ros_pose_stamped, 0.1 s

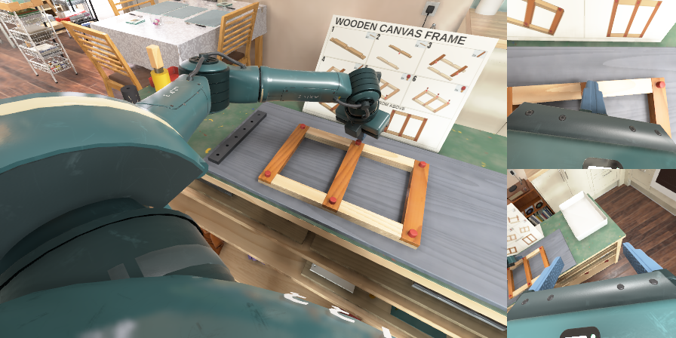R 376 -346 1287, 76 3 -65, -1 -100 -6, 110. L 641 285 925, 54 5 -84, 9 -100 0, 0. Base. Head 51 46. Camera 81 62 1336, 44 54 -72, 77 -64 0
right_pose: {position: {x: 0.3756, y: -0.3460, z: 1.2867}, orientation: {x: -0.907, y: 0.017, z: -0.420, w: 0.024}}
right_gripper: {position: 0.1100}
left_pose: {position: {x: 0.6410, y: 0.2854, z: 0.9253}, orientation: {x: -0.959, y: -0.044, z: -0.281, w: 0.014}}
left_gripper: {position: 0.0000}
base: {forward: 0.0000, left: 0.0000, turn_left: 0.000}
head: {pan: 0.882, tilt: 0.799}

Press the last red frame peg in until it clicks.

right_pose: {position: {x: 0.3756, y: -0.3458, z: 1.2866}, orientation: {x: -0.907, y: 0.016, z: -0.420, w: 0.024}}
left_pose: {position: {x: 0.6410, y: 0.2854, z: 0.9233}, orientation: {x: -0.958, y: -0.044, z: -0.282, w: 0.014}}
